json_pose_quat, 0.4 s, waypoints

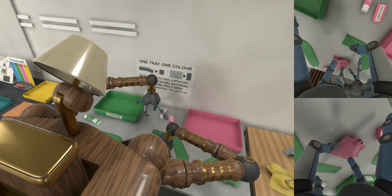R 503 -173 869, 6 31 -95, 21 93 32, 52, tips 0 -36 179, 142 0 162, 0 35 179, -142 0 161. L 708 -44 1029, 0 0 -100, 94 -34 0, 62, tips 0 41 179, 146 0 158, 0 -41 179, -145 0 158. Base. Camera -244 -368 1908, 75 28 -60, 35 -94 -1
{"right": {"position": [0.503, -0.173, 0.869], "rotation": [0.015, 0.107, 0.981, 0.160], "gripper": 0.052, "thumb": [0.000, -0.036, 0.179], "index": [0.142, 0.000, 0.162], "middle": [0.000, 0.035, 0.179], "ring": [-0.142, 0.000, 0.161]}, "left": {"position": [0.708, -0.044, 1.029], "rotation": [0.001, -0.819, -0.573, 0.000], "gripper": 0.062, "thumb": [0.000, 0.041, 0.179], "index": [0.146, 0.000, 0.158], "middle": [0.000, -0.041, 0.179], "ring": [-0.145, 0.000, 0.158]}, "base": [0.000, 0.000, 0.000]}

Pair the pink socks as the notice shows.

{"right": {"position": [0.505, -0.172, 0.832], "rotation": [0.018, 0.122, 0.980, 0.155], "thumb": [0.000, -0.035, 0.178], "index": [0.142, 0.000, 0.161], "middle": [0.000, 0.036, 0.179], "ring": [-0.147, 0.000, 0.157]}, "left": {"position": [0.709, -0.044, 1.029], "index": [0.146, 0.000, 0.157], "ring": [-0.146, 0.000, 0.158]}}
